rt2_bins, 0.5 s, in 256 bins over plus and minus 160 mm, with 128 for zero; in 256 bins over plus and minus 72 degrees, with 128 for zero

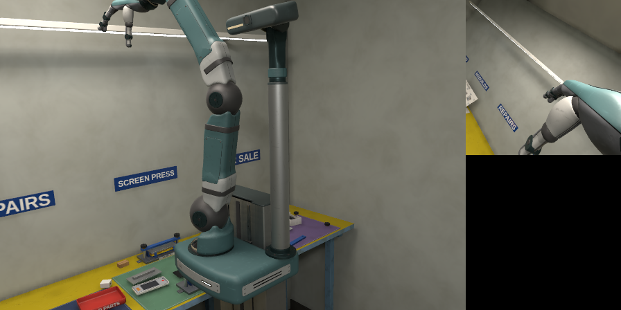R 189 -253 1024, 22 -43 -88, 31 -82 48, 96, tips 15 -12 123, 21 106 124, 4 106 125. Base. Camera 675 868 871, -62 -76 -19, -77 64 -4

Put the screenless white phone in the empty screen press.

0 128 128 128 128 128 128 0 128 128 128 128 128 128 128 128 128 168 128 128
